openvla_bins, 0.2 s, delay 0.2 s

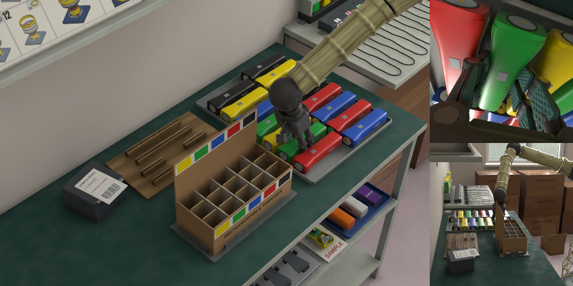R 238 -5 1847, 26 51 82, -70 -49 52, 39. Base. Camera 2108, -1 -72 -69

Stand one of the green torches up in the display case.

124 112 100 129 125 146 76 128 128 128
